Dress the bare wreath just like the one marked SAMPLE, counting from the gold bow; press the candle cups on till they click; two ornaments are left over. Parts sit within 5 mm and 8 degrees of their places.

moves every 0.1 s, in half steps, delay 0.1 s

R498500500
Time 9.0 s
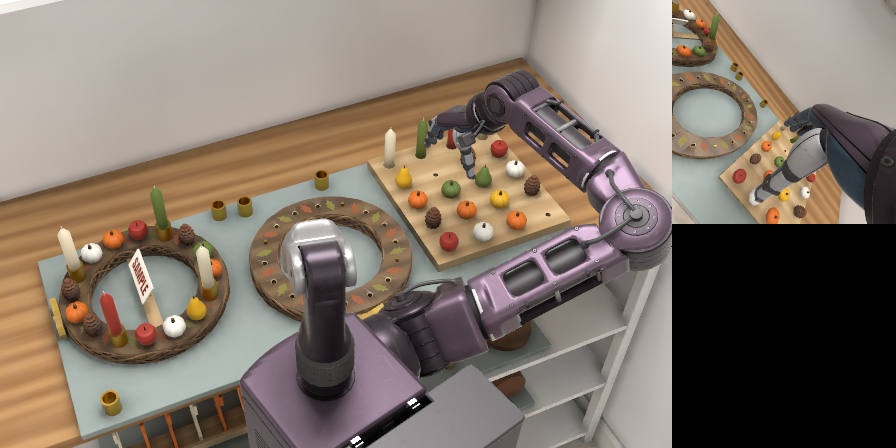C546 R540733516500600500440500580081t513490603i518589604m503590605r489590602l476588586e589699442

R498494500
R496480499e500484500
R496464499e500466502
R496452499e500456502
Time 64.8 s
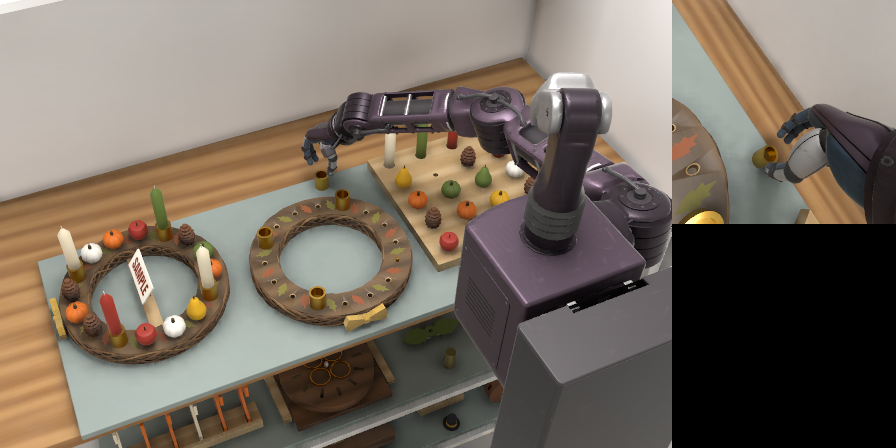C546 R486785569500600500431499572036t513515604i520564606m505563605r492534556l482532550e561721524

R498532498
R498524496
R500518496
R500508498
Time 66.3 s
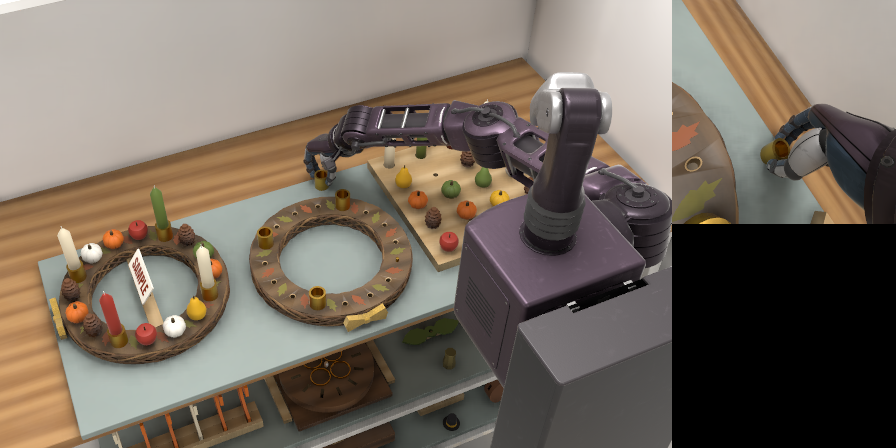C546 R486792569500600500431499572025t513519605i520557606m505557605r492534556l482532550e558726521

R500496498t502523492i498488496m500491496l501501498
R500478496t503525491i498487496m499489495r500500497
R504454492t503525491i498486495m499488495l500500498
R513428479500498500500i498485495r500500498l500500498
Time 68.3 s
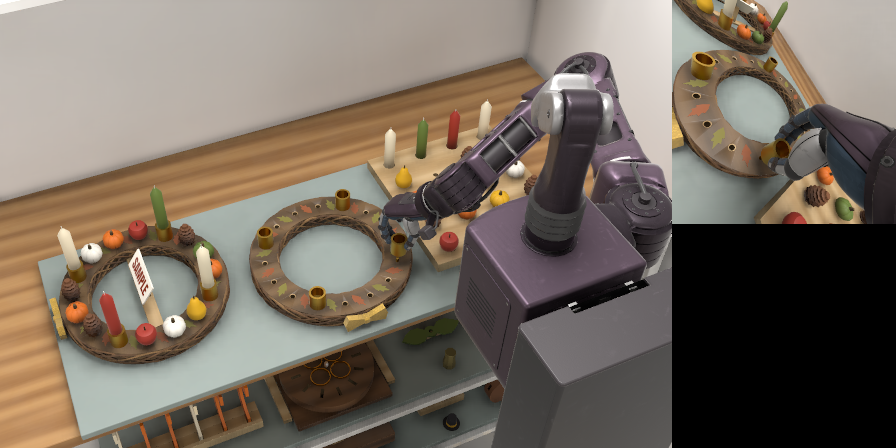C546 R521779512500600500420500560022t513522604i520555605m505556605r492535547l482535543e594711532

R500504498500498500500
hold
hold
hold
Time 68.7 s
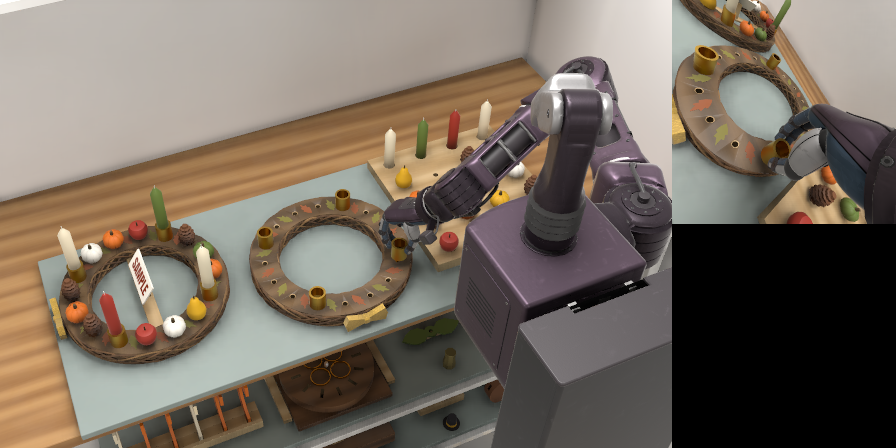C546 R521781512500600500420500559022t513522604i520555605m505556605r492536547l482535543e594713532

hold
hold
R498500498
hold
R498500498
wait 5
R496504496
R496508496
R496508498
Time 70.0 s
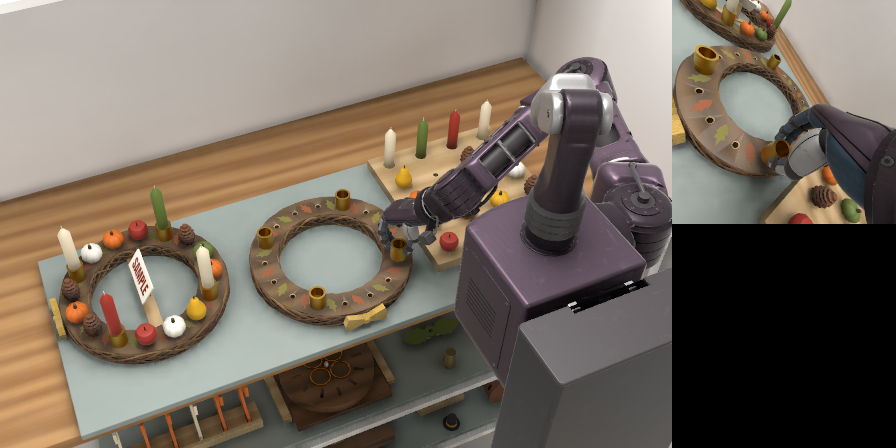C546 R521781512500600500419500559022t513522604i520555605m505556605r492536547l482535543e594713532

R498506500
R498506498
R500508498
R498508498
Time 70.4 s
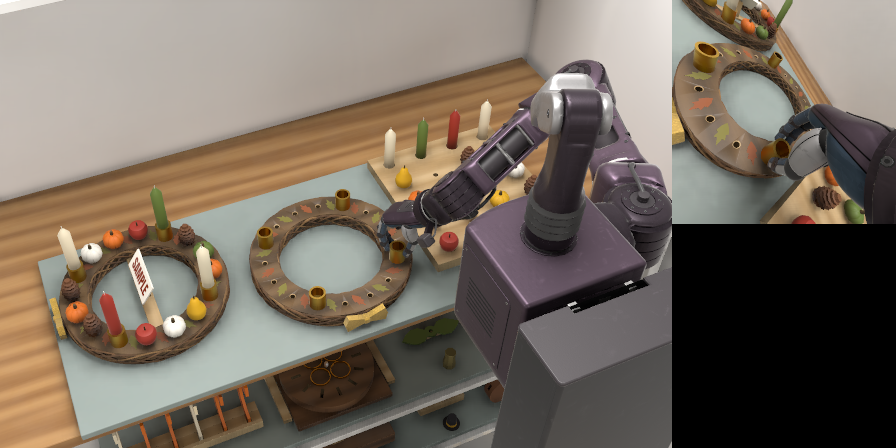C546 R521783512500600500419500559022t513522604i520555605m505556605r492536547l482535543e593714532

R498508498
hold
hold
hold
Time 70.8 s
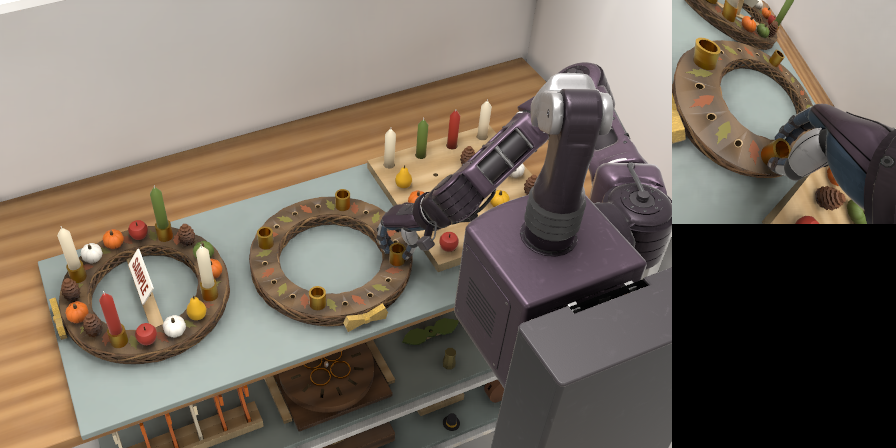C546 R521784512500600500419500559022t513522604i520555605m505556605r492536547l482535543e593715532

Rt502511497i499494498m500495498
Rt499500500i500499500m500499500
Rt500498500i500502500m500502500
Rt500498500i500503500m500503500
hold
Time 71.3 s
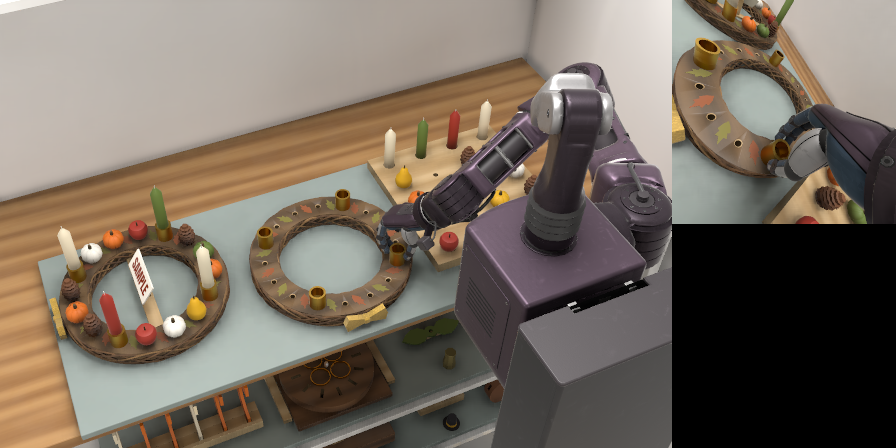C546 R521784512500600500419500559026t512519604i520557605m505557605r492536547l482535543e593715532

hold
R500496498m500499500
R500490498
R500482498i500501500m500499500r500500501l500499501
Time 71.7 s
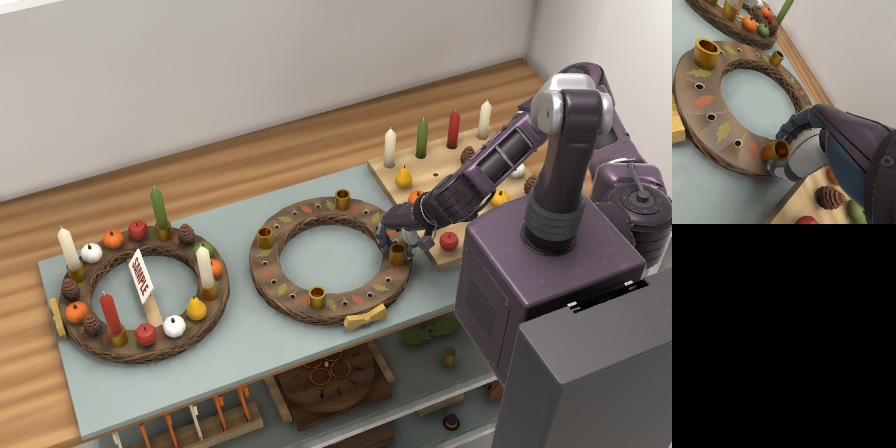C546 R521784512500600500419500559028t513518604i520558605m505559605r492536547l482535543e593715532

R500478498r500498502l500500502
R502482498l500500502
Rt500501500m500501500r500498503l500500502
Rr500500505l501498504
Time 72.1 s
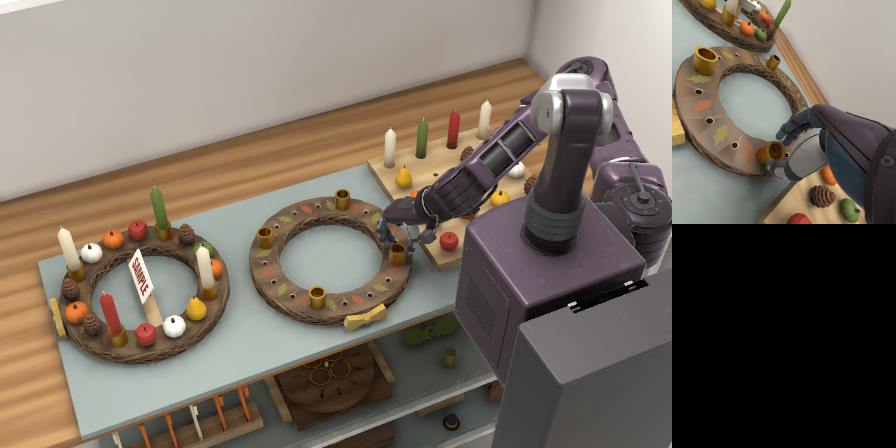C546 R521780512500600500419500559028t513518604i520559605m505558605r492534549l482535545e594713532

Rr500500504l501498503
Rl500499503
Rt500504500i500495500m500496500r500500503l500500502
Rl500500502
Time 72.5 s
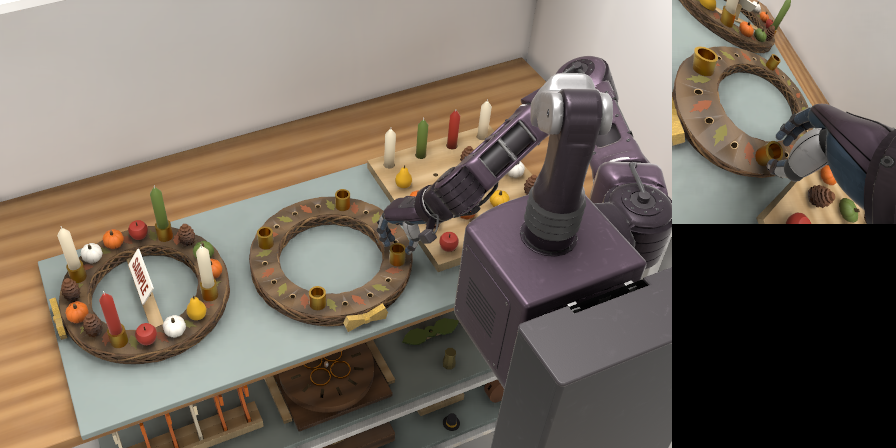C546 R521780512500600500419500559027t513519604i520559605m505559605r492533553l482533548e594712532

Rt500504500i500495500m500496500
Rt500504500i500495500m500496500
Ri500495500m500496500
Rt500503500i500494500m500496500
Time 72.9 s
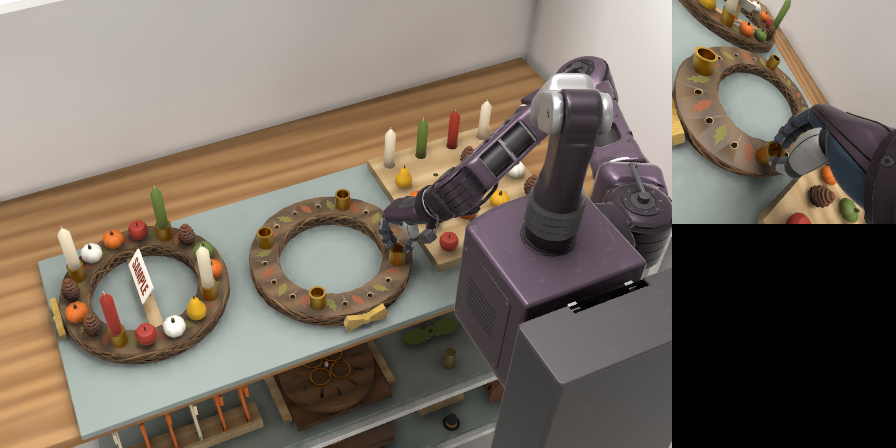C546 R521780512500600500419500559016t513524604i520553605m505554605r492533556l482533550e594712532

Rt500503500i500494500m500496500
Rt500504500i500494500m500496500
Rt500504500i500494499m500496500
Rt500504500i500495499m500496500
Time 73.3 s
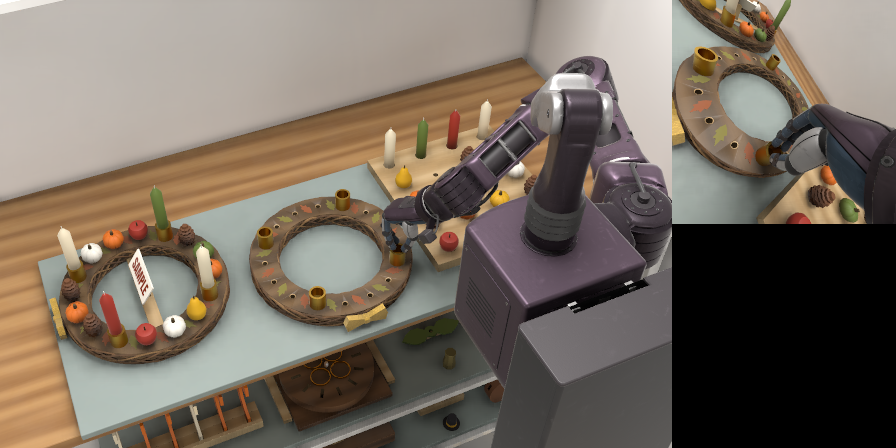C546 R521780512500600500419500559007t513528604i520546606m505549605r492533556l482533550e594712532

Rt500504500m500496500
Rt500504500m500495500
Rt500504500
Rt500504500
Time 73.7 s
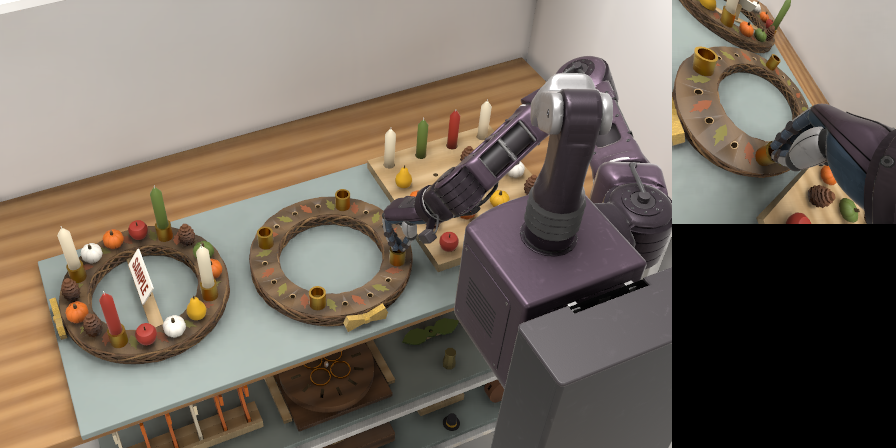C546 R521780512500600500419500559000t513532604i520542605m505544605r492533556l482533550e594712532

Rt500501500i499501500
R498500498t500507497i498497499m499496498r500500499l500500499
R498502498t501516493i497492497m499492496r500500498l500500498
R498506498t503524488i497487495m499488493r500500497l501500498
R498512498t502516493i498491497m499492496l501501498
R500516496t501506498i501495498m500498499r500500498l501501498
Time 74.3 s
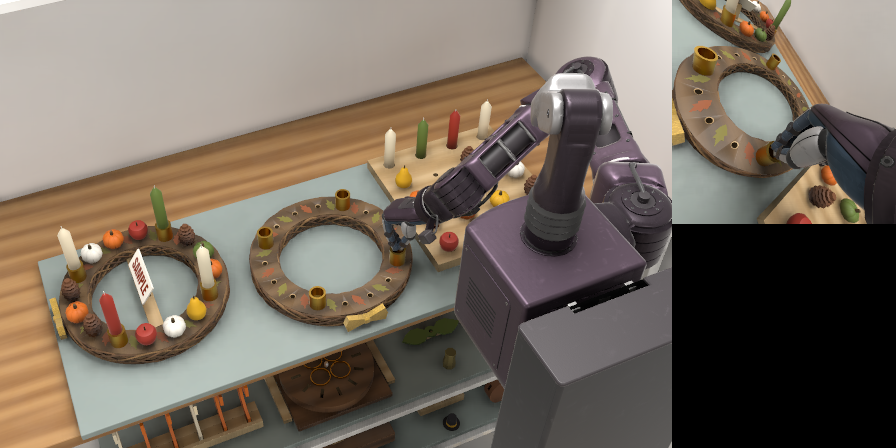C546 R521781512500600500420500559000t512537603i518542605m505540604r492533554l482533548e594713532

R500520496t501500499i504498499m501502501r500500498
R500524496r500500498l500500498
R500524494t500502499r500501498l500500498
R500516494m500504504l500500499
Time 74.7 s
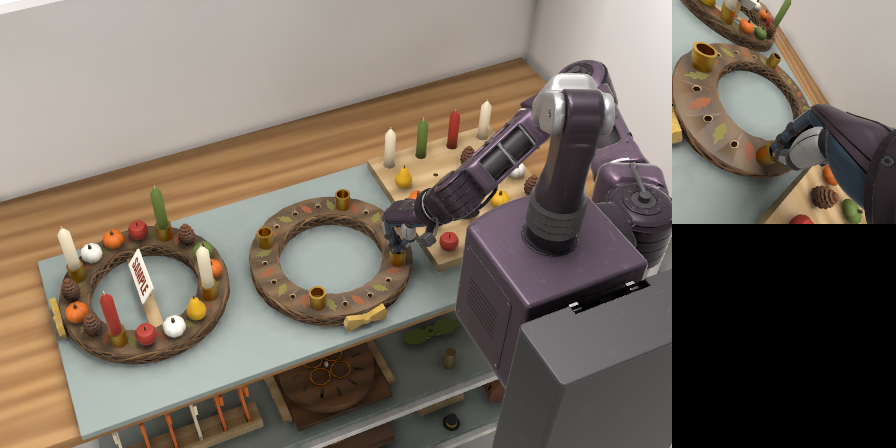C546 R521782512499600501420499559000t513534603i519540604m504537601r492533551l483534546e594714532

R500506494
R500496494t501512496i499497499m500500502r500501500l500500501
R500486494t502521490i498492496m500496499l500501500
R500488494t503523488i497489495m499493496r500501499l500500499
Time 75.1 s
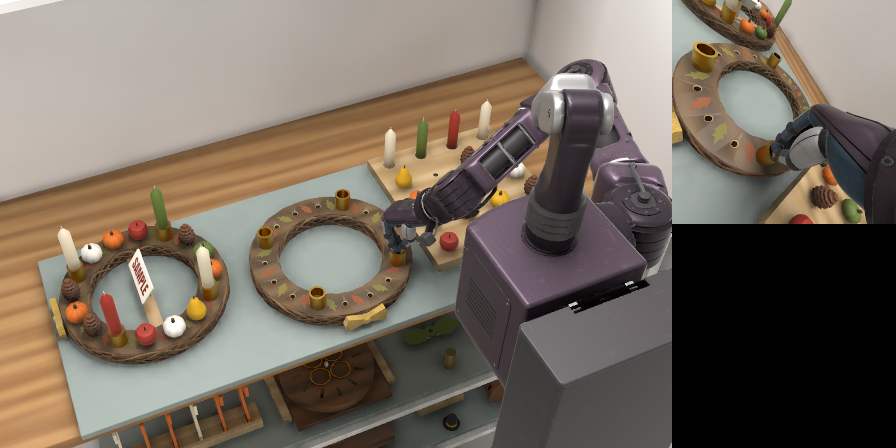C546 R521782512500600501419500559000t513535603i520541605m504538602r492534550l482534545e594714532

Rm499492495r500501498l500500498
R500498498t502519490l500500498
Rm498493496r499501498
Rl500501499
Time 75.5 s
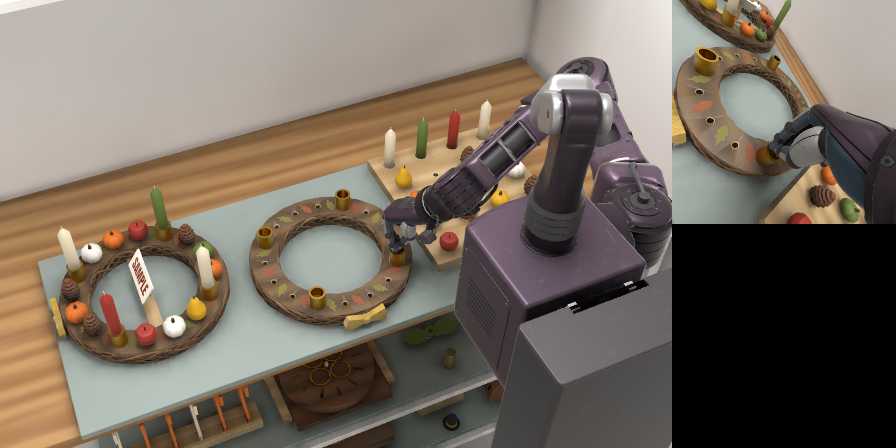C546 R521780512500600500419500559000t515540602i522540604m506538602r492536548l482534544e594713532

Rt501515493i495493497m499496498
Rt499498499i498505500m500508501r500500501l501499503
Rt498478502i499521502m500524503r500498505l501497504
Rt497471502i501523501m500527503r500498507l500499504
Ri501520500l500500502
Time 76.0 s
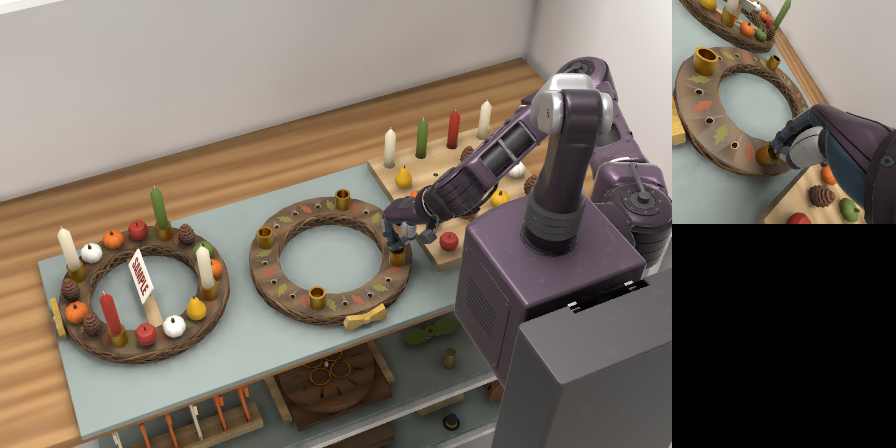C546 R521780512500600500419500559000t514537602i521547605m505544603r491536549l482534545e594713532

Ri499510499m499511500r500499504l500500501
Rt500495500r500500502l500500501
Rl500500501
Rt501500501i499500500l500500501
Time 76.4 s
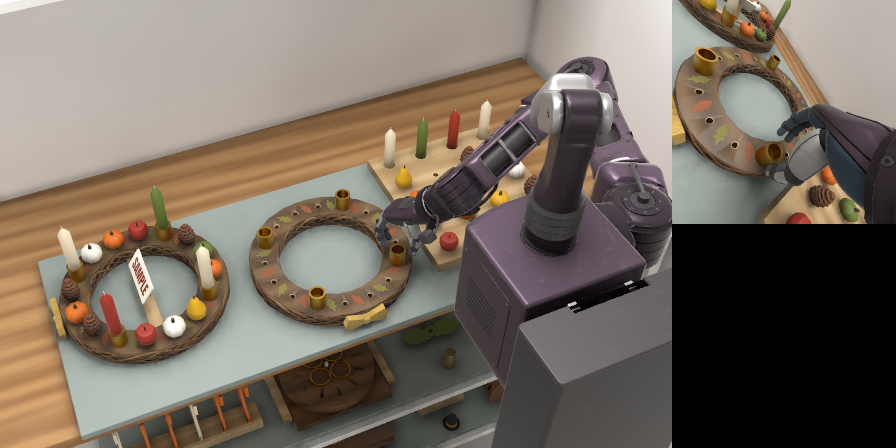C546 R521780512500600500419500559042t511512604i521566606m505566605r491534555l482533548e594713532

Rt501501500m501500500l501500501
Rt501501500
Rl501500501
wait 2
R504492502
R516482507
R543478516
